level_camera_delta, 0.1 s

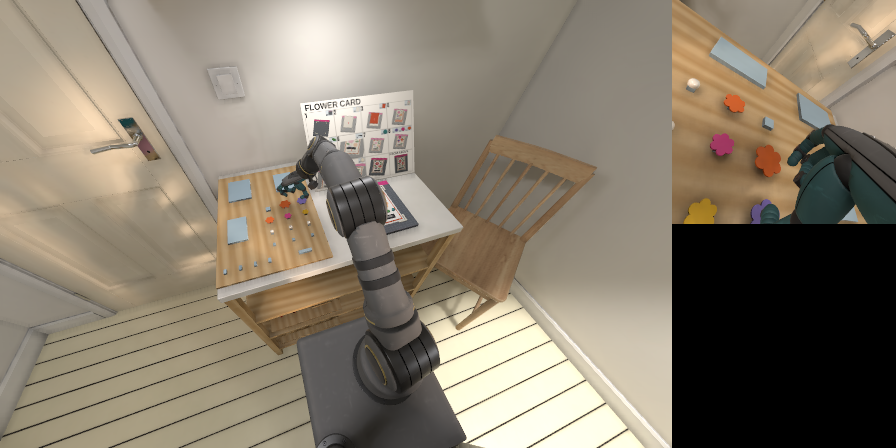R -143 533 565, 1 100 0, -98 1 20, 29, tips 13 11 91, 13 68 91, 6 37 62. Base. Head -18 50. Camera 578, 0 77 64, 100 0 0

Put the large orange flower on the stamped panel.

R462508497500500502501t500500500i500500500m500500500 B500500500 E501500
